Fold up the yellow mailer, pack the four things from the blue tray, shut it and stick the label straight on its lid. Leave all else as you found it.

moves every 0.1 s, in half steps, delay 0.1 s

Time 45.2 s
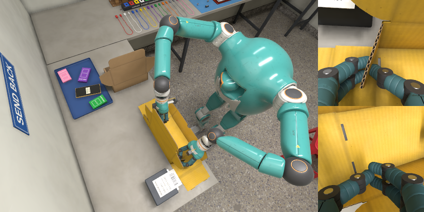C561 R514718343506596472538472412000t500496644i512504646m488505646e518640429 L540735294444577469450499587000t500504643i512493646m488489647e625659271

Re528446477
Re528452474
Re529458473 Le494512500
Rm500499500e533456474
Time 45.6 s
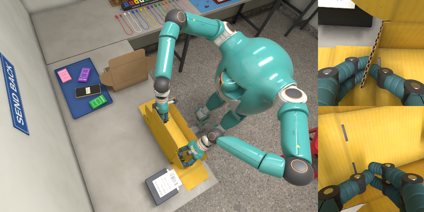C561 R514718342506596471538471412000t500496644i512504646m488505646e525629424 L539735294444577469450499587000t500504643i512493646m488489647e625658271

Re531466471 L505538490
Re535464470
Re532472470
Rt500502500i500498500e529478473
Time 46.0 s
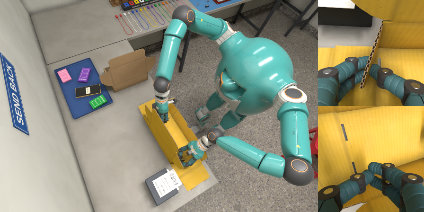C561 R514718343506596471538471412000t500496644i512504646m488505646e532622418 L540735294444577469450499587000t500504643i512493646m488489647e625658271

Re523484478
Ri500498499
R497502497i500499499
Rt500501499
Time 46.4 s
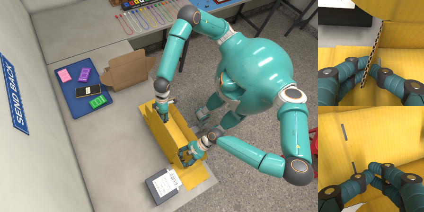C561 R514718343506596471538471412000t500496645i512504646m488505646e535620415 L540735294444577469450499587000t500504643i512493646m488489647e625658271

hold
Ri500498499
R496504498t500502499m500498499
R482500525495496494500e467512550
R460496562482490487500e430534618
R437494579475488482500e417566652 L503540492
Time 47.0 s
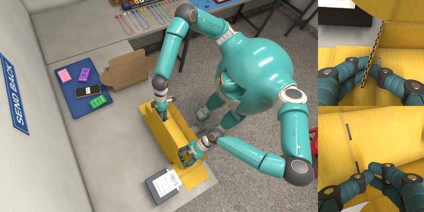C561 R510717349511593466540465415000t500496644i512504646m488504646e527623427 L540735294444577469451499587000t500504643i512493646m488489647e625658271

R425494576475488482500e430588645
R443498551483492488500e459568591
R473494518
hold
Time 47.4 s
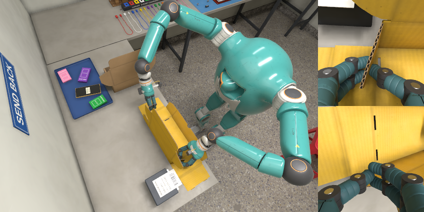C561 R500715360521587455541450423000t500496644i512504646m488504646e518636447 L539736294444577469450499587000t500504643i512493646m488488647e625658271

hold
hold
hold
Re500498494
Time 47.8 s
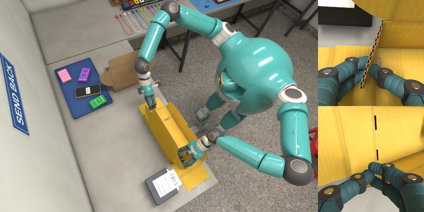C561 R500715360521587455541451423000t500496644i512504646m488504646e518636447 L539736294444577469450499587000t500504643i512493646m488488647e625658271

Re507486487
Re509478480
R499504496e511478479
hold
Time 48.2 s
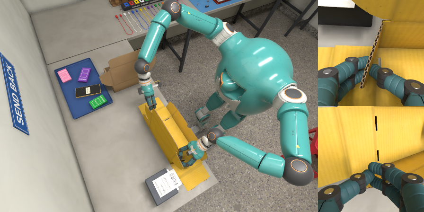C561 R500715360521587455541450423000t500496644i512504646m488504646e520632444 L539736294444577469450499587000t500504643i512493646m488488647e625658271

hold
hold
hold
R460498510490494493500e478544526
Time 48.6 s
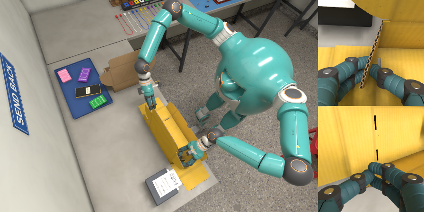C561 R500715360521587455541451423000t500496644i512504646m488504646e520632444 L539736294444577469450499587000t500504643i512493646m488489647e625658271

R424494519482490487500e465586539 Le493516501
R414498504485492487500e469592508
R429498468490496493500e479578463
R457516439497498497500e488568435
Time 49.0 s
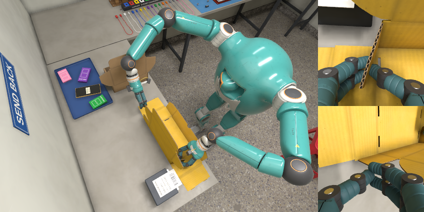C561 R485713359530580448541440431000t500496644i512504646m488504646e513649444 L539736294445577469450499587000t500504643i512493646m488488647e625658271

R477536431e495566431
R498566442e495572447
R511582459e496570479 L505540490
R526564492e494546525
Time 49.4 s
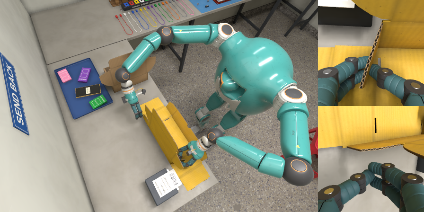C561 R484725348531580448541440431000t500496644i512504646m488504646e513664433 L539736294444577469450499587000t500504643i512493646m488488647e625658271

R536532524498500504500e491512569
R543510534493500513500e493482589
R553506527489500521500
R562502510486500529500
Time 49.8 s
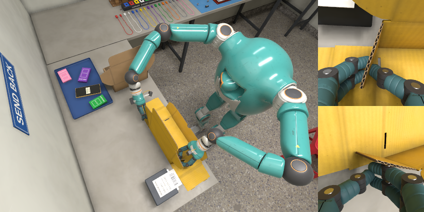C561 R493729354523580445546441434000t500496644i512504646m488504646e511662449 L539736294444577469450499587000t500504643i512493646m488488647e625658271

R565504494485500531500
R560502476486500529500
R555502462488500528500e508442476
R543500446491498517500e506452448
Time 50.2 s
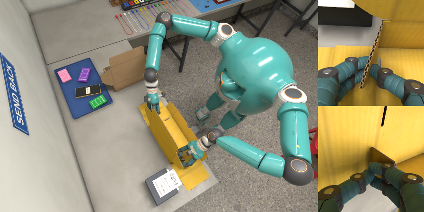C561 R506730350505577436559446439000t500496644i512504646m488504646e513652453 L539736294444577469450499587000t500504643i512493646m488489647e625658271

R529500434496498507500e503476436
R506502431t500501500m500499500e501502436
R491502437
R490504460
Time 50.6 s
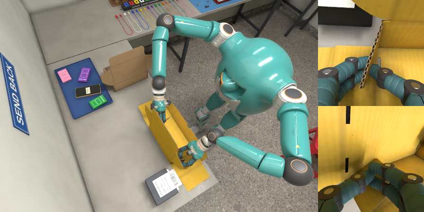C561 R509729337503576435561447441000t500496645i512504646m488504646e513651441 L539736294444577469450499587000t500504643i512493646m488489647e625658271

R495502489501500499500i500499500
R503492533503500494500
R511478564506500489500
R511454570511502479500m500499499
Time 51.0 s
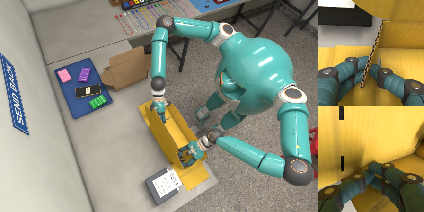C561 R510727343506577436559446440000t500496645i512504646m488504646e513650447 L539736294444577469451499587000t500504643i512493646m488489647e625658271

R509438560514500471500t500501500
R508436558512498469500t500494500i500505500m500505500e507492557
R508448561512498475500t500483501i500515501m500515501e511482553
R521472557513498491500t500478501i500516500m500521501
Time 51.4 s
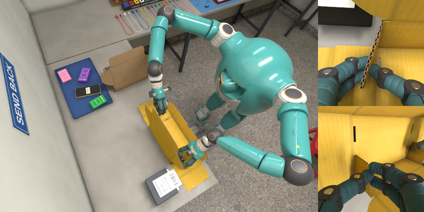C561 R513714357521580443548441435001t500490645i512509647m488509646e515647460 L539736294444577469450499587000t500504643i512493646m488489647e625658271

R535498546515496508500t500481500i500519500m500519500
R550510530519494520500m500512500
R557510517523492525500
R563510512526492528500
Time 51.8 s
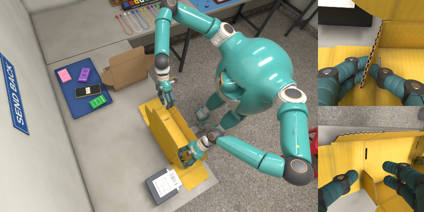C561 R523714366513589455557457430038t500472645i512526647m488527647e518639462 L539736294444577469450499587000t500504643i512493646m488489647e625658271

R563512512525494529500e516444452
R560514512523494528500e517446443
R558518512522494526500e519452433
R549534509519494520500e512472431
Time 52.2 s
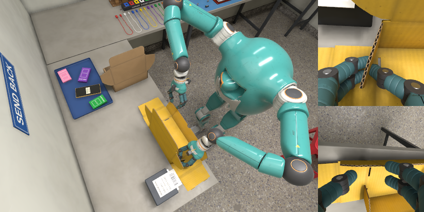C561 R537717370494596471567482428039t500471645i512528647m488527647e521628450 L539736294444577469450499587000t500504643i512493646m488489647e625658271

R535554505515496516500
R514578500
R497592494504498502500t500499500i500501500m500501500
R469570482503496500500
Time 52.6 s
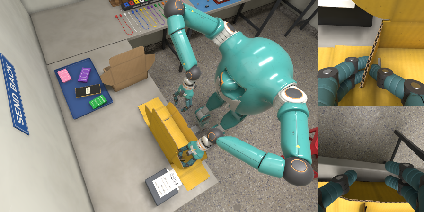C561 R541732371487597478569493428039t500471645i512528647m488528647e520633437 L539736294444577469450499587000t500504643i512493646m488489647e625658271

R450536470501494504500t500497500i500503500m500503500
R455510476504486510500m500503500
R472498485507476513500t500496500i500504500m500504500e508488482
R482494487507470516500
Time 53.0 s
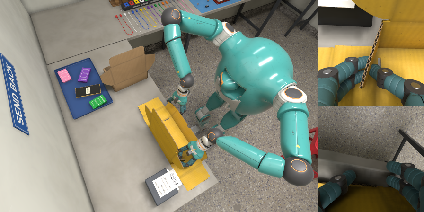C561 R533736367483596479577499436045t500468645i512531647m488531647e519635433 L539736294444577469450499587000t500504643i512493646m488489647e625658271

R485494487504468516500t500496500i500503500m500503500
R485492484502464514500t500496500
R486496485502464511500t500496501i500502500m500502500
R489498486503464509500
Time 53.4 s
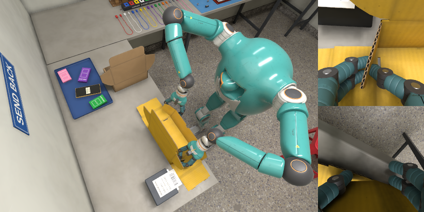C561 R530735364479595476590509457052t500464645i512533647m488533647e520633432 L539736294444577469450499587000t500504643i512493646m488489647e625658271

R489496483501462507500t500498500m500502500
R489496483501462504500t500499500i500501500
R491498481500464500500i500499500m500499500e500496508
R494496479499464499500t500504500i500497500m500496500e500496508
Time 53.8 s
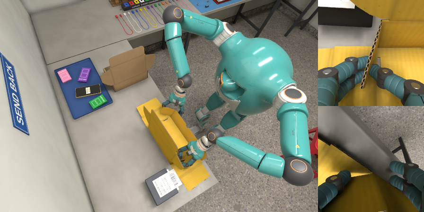C561 R529733361484594471598512484055t500462646i512534647m488534647e520633434 L539736294444577469450499587000t500504643i512493646m488489647e625658271

R495494474500464497500t500509498i500494499m500493499
R501494469502466490500t500517497i500488498m500488498
R507492463502474484500t500518495i500487497m500487497
R513494461501492483500t500519494i500486496m500484496
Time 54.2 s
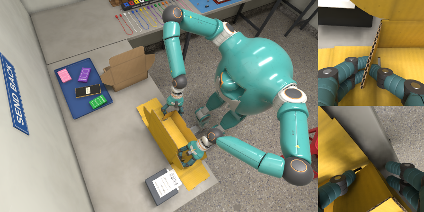C561 R530732356497595469600506507033t500475643i512524645m488527646e520635434 L539736294444577469450499587000t500504643i512493646m488489647e625658271

R515498461499508484500t500508498i500494499m500489498
R519502465499522487500t500504501i500495501m500491499e507498472
R521502472500532492500t500499502i500499501m500496500
R520502478500538494500t500500499i500500499m500501500
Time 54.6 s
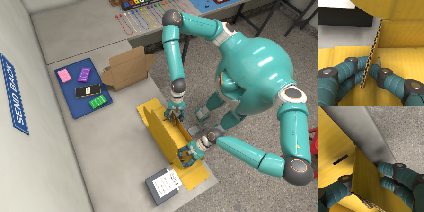C561 R534731349501595469600497494019t500482643i512516644m488519645e521635428 L539736294444577469450499587000t500504643i512493646m488489647e625658271

R517502484500540497500t500502498i500500499m500501500
R517502486501540499500t500501498i500502499m500502500
R515502486501536499500m500501500e522480465
R509502489500524500500e516486476
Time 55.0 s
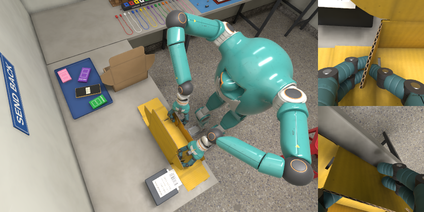C561 R538731347494595470594496467026t500478643i512517643m488524645e525631422 L539736294444577469450499587000t500504643i512493646m488488647e625658271

R502502493500506500500i500502500m500499499e504496493
R490504498500486500500i500501500e490510512
R481502504500472500500i500502500e485514525
R479504506500466500500t500504498i500501500e481516532
